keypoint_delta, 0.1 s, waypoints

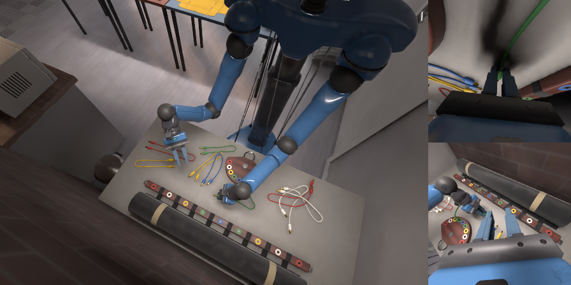R -148 808 293, 27 57 -77, -94 -1 -33, 27. L 20 1063 189, -41 91 6, -14 0 -99, 15. Base. Camera 1080, -1 90 43, 100 1 0

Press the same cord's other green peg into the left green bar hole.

R501500500499502501499501501 L500500500502501513498501488 B500500500
